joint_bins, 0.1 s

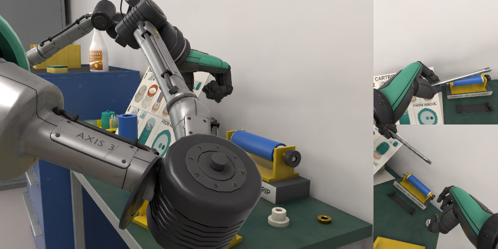R joints 69 46 -39 133 34 -98 55, 529 -142 219, 31 0 -95, 95 0 31, 23, tips 16 21 107, 16 73 108, 6 43 74, -10 40 66, -22 39 59. L joints 90 47 -55 108 54 -67 67, 635 98 276, 28 -44 -85, -96 -9 -27, 0, tips 15 -39 124, 21 -53 126, 4 -52 124, -12 -48 121, -28 -59 109. Torso joints 149. Base. Camera 39 -686 342, 61 77 -20, 78 -62 0

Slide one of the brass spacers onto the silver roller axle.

129 128 129 128 129 127 128 60 128 128 128 128 128 128 128 128 128 128 128 128 128 128 128 123 138 130 135 125 134 133 0 128 128 128 128 128 128 128 128 128 128 128 128 128 128 128 127 128 128 128
